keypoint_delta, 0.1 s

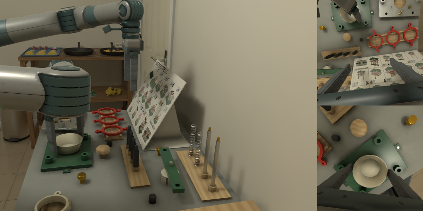R -305 478 882, 0 100 1, -51 1 -86, 114. L -95 287 1013, 0 100 0, -25 0 97, 128. Base. Camera 1326, 1 35 94, 100 -4 0

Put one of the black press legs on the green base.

R500483499 L500500500 B500500500
